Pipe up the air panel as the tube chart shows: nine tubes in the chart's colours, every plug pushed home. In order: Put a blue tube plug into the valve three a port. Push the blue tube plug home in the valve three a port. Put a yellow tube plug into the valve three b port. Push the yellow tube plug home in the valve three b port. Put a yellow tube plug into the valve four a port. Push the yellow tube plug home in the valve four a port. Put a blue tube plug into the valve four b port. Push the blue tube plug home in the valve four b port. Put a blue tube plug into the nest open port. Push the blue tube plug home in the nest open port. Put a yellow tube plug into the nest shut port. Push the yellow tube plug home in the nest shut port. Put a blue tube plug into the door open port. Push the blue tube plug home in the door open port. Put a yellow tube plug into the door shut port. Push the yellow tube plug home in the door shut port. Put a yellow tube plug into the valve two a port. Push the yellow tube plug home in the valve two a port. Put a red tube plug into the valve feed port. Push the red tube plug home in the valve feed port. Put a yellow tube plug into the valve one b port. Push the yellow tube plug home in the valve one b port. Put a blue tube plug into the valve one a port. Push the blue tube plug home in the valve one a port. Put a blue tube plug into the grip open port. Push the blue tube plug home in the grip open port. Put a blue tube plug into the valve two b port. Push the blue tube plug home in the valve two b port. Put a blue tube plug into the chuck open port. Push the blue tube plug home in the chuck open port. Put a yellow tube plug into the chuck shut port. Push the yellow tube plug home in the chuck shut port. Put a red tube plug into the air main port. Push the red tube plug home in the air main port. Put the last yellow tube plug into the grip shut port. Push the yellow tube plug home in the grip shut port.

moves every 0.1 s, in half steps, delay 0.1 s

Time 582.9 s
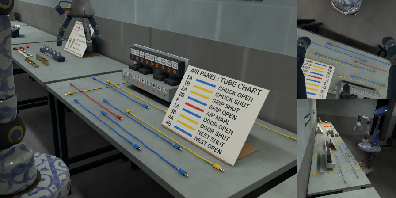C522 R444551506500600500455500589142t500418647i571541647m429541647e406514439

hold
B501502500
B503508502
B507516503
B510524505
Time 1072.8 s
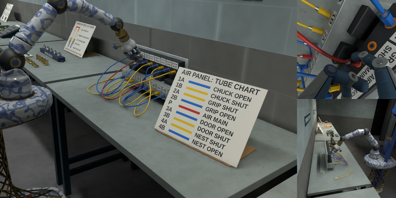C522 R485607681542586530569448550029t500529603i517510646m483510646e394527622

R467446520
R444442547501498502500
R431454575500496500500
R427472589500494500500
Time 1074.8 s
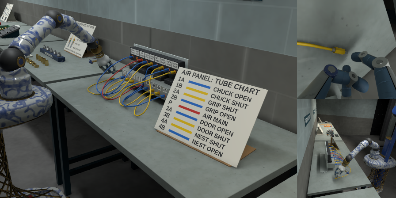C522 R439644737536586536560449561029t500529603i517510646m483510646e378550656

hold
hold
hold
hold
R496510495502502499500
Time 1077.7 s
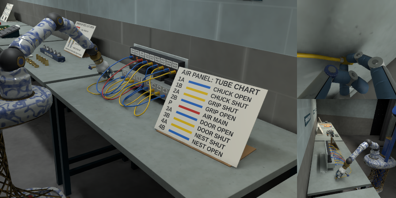C522 R438652735537586536562448559018t500528601i511502644m489500643e377552657

R499468498
R501436491498504501500
R503412484498510501500
R503398473497524503500
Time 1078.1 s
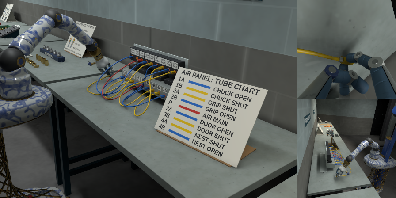C522 R438643733537586535563449559017t500528601i511501643m489500643e376548656

R506396462496538506500
R510400450496542506500
R516404442496540506500
R521412433498540505500
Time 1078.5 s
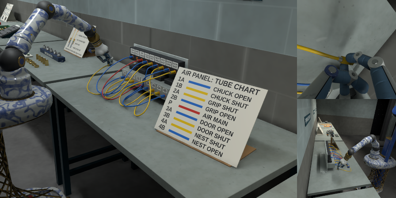C522 R440623725542588524577452542017t500528601i511501643m489501643e369537651

R523418426498542505500
R527424421498542505500
R531428419497540503500
R542436420497538503500
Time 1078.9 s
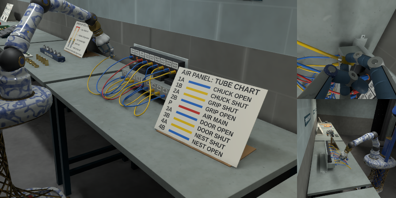C522 R445606709543590511587455519017t500528601i511500643m489501643e366529645

R552450423498530501500
R573486441498508501500
R588520461498488501500
R590540484498484501500
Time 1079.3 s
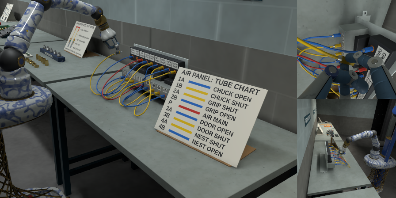C522 R460601694543590505590457510017t500528601i511500643m490501643e373527640

R575540497
R552532503
R533522503
R515510501
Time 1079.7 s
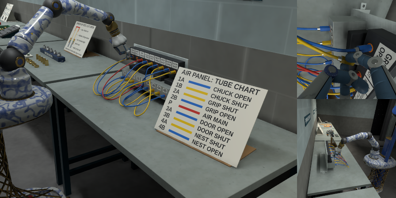C522 R471607694543590506589457513017t500528601i511500643m490501643e381534642

R504502501
hold
hold
hold
R509498495499490503500
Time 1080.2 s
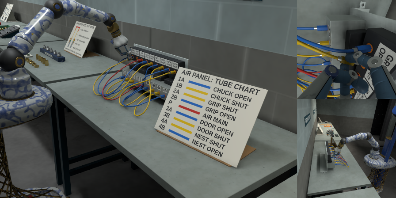C522 R473608695543590507589457513017t500528601i511500643m490501643e383535642

R516498490499480509500
R521500488498476511500
R520500491498476511500
R515500495497482510500
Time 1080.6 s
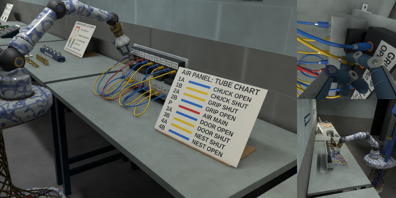C522 R475608693538592510589461524017t500528601i511500643m490501643e387536639

R513498495498488507500
hold
hold
hold
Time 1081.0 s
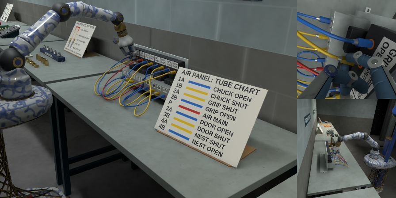C522 R478607692532594512588466533017t500528601i511500643m490501643e393538637

hold
R500500500
hold
R500500500500498500500
R503500501498496501500
R504498501499494503500
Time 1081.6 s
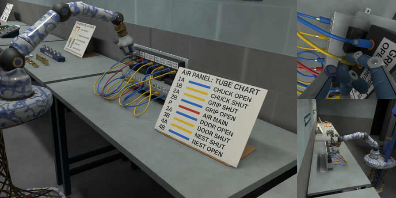C522 R478608693532594512588466534017t500528601i511500643m490501643e393538637

R505498502499492503500
R506498500501488502500
R506498500501484502500
R506494498500480500500
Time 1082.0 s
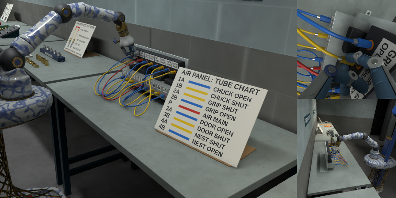C522 R479607693529595515585467541017t500528601i511500643m489501643e395540636

R505492496500480500500
R505492496500482500500
R505494496500488500500
R506496498501492497500
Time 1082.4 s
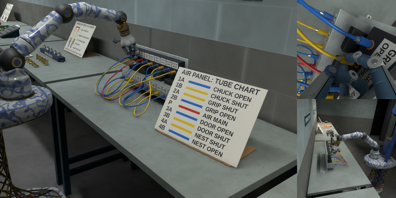C522 R480606692527595517580468551017t500528601i511499643m489500643e397539634

R504496501503494497500
R505498502503496497500
R506498504502498495500
R506500504502500495500
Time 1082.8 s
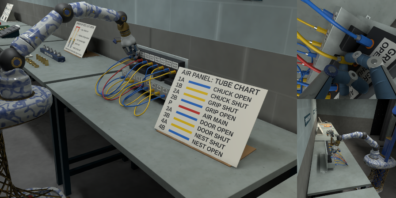C522 R480606692528594520577466554017t500528601i511498642m489499642e397539633

R506500506504500494500
R506500504506498492500
R503500501507498489500
R497500497509498489500
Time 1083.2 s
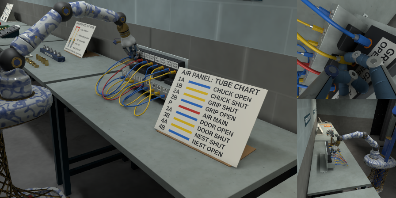C522 R481606693533591523574459553018t500528601i511497642m489498642e395536632

hold
hold
hold
Rt500500501i509505499m491505499
hold
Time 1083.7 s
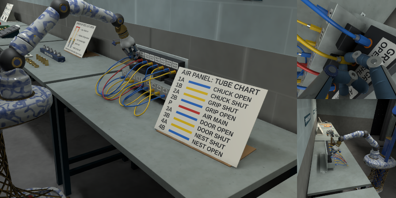C522 R481606693536590526573456552018t500528601i511497642m489498642e394533631

Ri509505499m491505499
Rt500501501i510508502m491507502
Ri502506504m498506504
Rt500500499i498505504m503504504
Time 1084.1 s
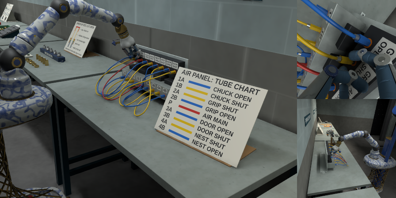C522 R481606693536590526573456552030t500528602i520503641m480504641e394533631

Ri495503503m505502503
Ri496501502m504501502
Ri497501501
hold
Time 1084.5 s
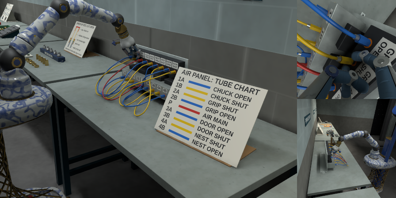C522 R481606693536590526573456552030t500528601i518509646m482509646e394533631

Rt500500501
hold
R497500499501500497500
R487502492502500495500
R476502485506500492500
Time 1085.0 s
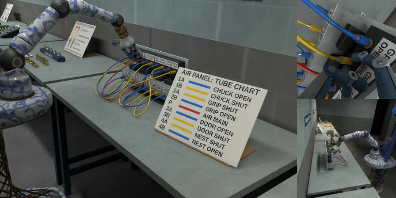C522 R481607693537589526572455552028t500528602i517510646m483509646e393533631

R475504483507500491500
R478504486506500494500
R489504491
R495500498499500498500
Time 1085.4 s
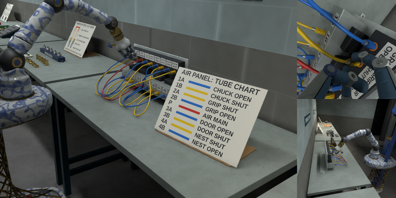C522 R476607690542586530570449550028t500528602i517510646m483509646e388526627

hold
hold
Ri492495500m509495500
Ri485491494m515492494
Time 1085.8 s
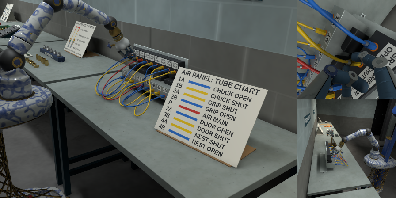C522 R476607690542586530569448550028t500528602i516509646m483509646e387526627

Ri485491493m516491493
Ri482491488m518491488
Ri481493487m519493487
Ri480495487m520495487
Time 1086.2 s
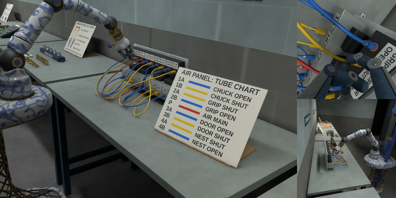C522 R476607690542586530569448550015t500528602i509502644m491502644e387526627

Ri479497487
Rt500500499
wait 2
R505498502
R513498506
R518498511
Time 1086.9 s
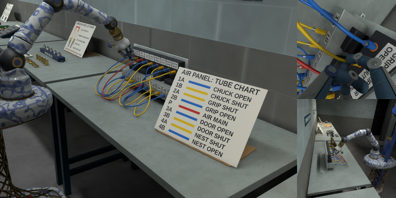C522 R476607690542586530570449550015t500528601i509502643m491501643e388526628

R521498512
R524498513t500500501
R524498515i480505491m519504491e511516513
R524500515t500500499i481508492m518507493e509516514
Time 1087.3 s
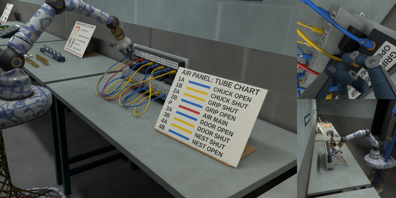C522 R478607692541586529570449551018t500528601i509493640m491492640e390529629

R524502515i479508492m520507492
R522502514m520507492
Ri479510492
hold
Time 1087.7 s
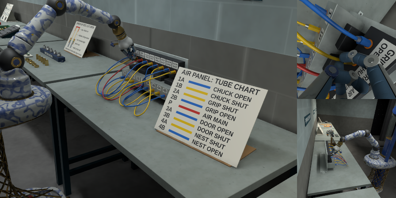C522 R480606693541586529570450551022t500528600i509488638m491488638e391531631

hold
hold
R502504499
R491506493
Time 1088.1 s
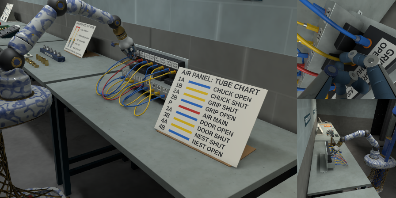C522 R481606693541586529570449551021t500528600i509489638m491489638e391531631

R486506490
R488506489
R492504494
R497502497
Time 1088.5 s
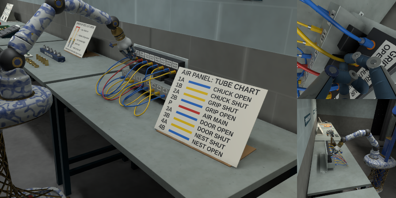C522 R478607691542586530569448550014t500528601i509499642m492499642e389528629

hold
hold
Rt500500501i509505499m491505499
Rt500500502
hold
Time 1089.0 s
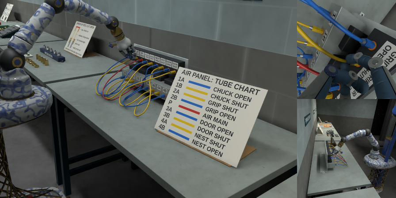C522 R478607691542586530570449550020t500528601i513504641m487503641e388528629

Ri511506502m489506502
Ri504504503m496505503
Rt500500499i500503504m500504504
Rt500500498i496501503m503502503
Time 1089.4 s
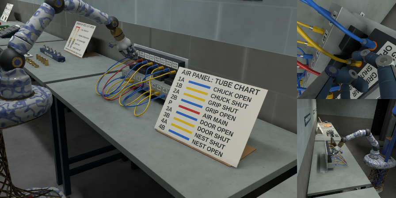C522 R478607691542586530570449550032t500528602i520509645m480509645e388527629

Rm503500502
hold
Rt500500501
Rm501500500
Rt500500502
R500498500
R497486497
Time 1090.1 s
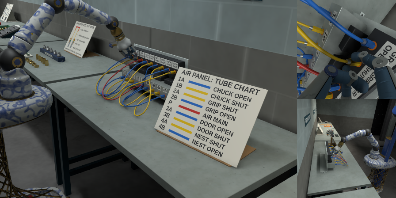C522 R478607691542586530570449550029t500528602i517509646m483509646e388527629

R492468494
R480442486
R469420479
R460408471
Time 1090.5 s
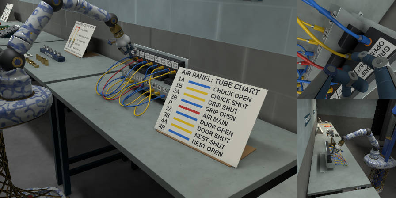C522 R476601690542586530569448550028t500528603i517509646m483510646e386524627

R456410471
R461426473
R471446478
R485472488
